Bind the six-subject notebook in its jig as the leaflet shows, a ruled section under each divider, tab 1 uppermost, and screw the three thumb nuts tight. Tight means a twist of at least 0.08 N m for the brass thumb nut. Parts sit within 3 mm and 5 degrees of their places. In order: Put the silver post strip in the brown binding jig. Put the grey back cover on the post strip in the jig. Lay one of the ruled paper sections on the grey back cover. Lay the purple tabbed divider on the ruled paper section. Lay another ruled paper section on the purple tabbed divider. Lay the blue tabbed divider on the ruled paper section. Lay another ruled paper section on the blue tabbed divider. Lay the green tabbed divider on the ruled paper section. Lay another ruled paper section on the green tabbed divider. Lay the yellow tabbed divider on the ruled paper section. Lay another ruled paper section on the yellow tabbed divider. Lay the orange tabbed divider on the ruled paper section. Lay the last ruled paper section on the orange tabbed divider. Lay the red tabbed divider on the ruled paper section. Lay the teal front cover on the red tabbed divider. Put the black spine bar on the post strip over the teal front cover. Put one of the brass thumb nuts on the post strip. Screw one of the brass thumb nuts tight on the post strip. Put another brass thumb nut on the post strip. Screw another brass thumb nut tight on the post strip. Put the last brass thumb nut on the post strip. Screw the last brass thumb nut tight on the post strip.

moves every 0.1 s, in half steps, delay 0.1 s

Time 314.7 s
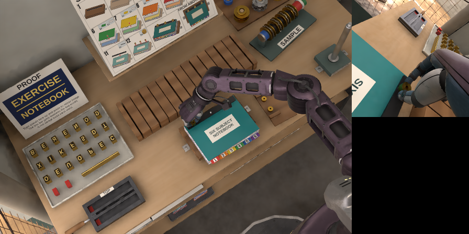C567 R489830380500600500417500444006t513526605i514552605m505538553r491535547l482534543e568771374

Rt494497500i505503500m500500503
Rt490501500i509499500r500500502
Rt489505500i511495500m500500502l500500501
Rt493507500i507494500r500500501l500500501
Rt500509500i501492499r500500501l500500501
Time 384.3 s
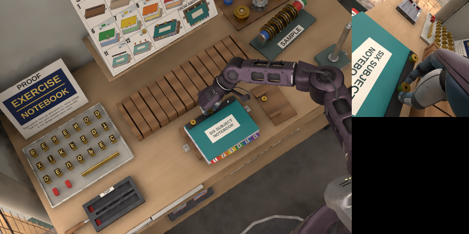C567 R504830390500600500411500455006t513525604i514550605m506538553r492535548l482535543e583769380

Rt500495500i501505500m500500502r500499502
Rt497495500i502504500m500500503r500499503l500499502
Rt493498500i506502500
Rt489503500i510497500m500500502r500500502l501499502
Rt489506500i510494500
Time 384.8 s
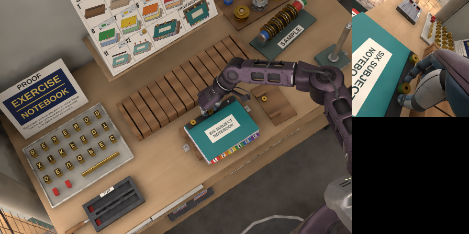C567 R504830390500600500411500455012t510521604i517554605m506537556r492534550l482534545e583769380

Rt494507500i505493500m500500502r500500501
Rt502509500i498491499r500500501
R500498497t509512499i493488497l500500501
Rt511512498i493488495
Rt511507499i494491496
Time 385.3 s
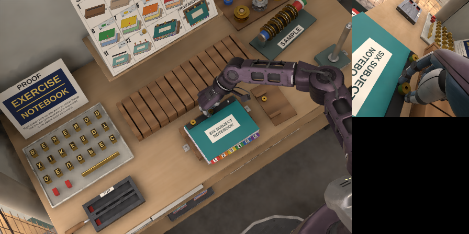C567 R504830390500600500411500455000t502530605i524545605m506537558r492534552l482534546e583769380

Rt511507499r500500501
Rt511507498
Rt511509497i495490495m500500501
hold
Rt511511496i495489495
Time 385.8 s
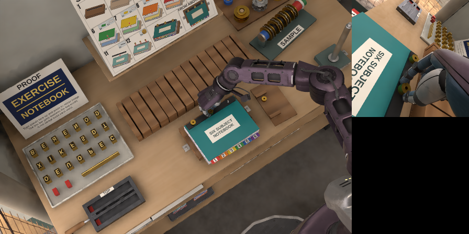C567 R504830390500600500411500455001t505528605i521547606m506537558r492534553l482534547e583769380

hold
Rt509513495
Rt508514495
Rt503498500i499503500
Rt502495500i499506500
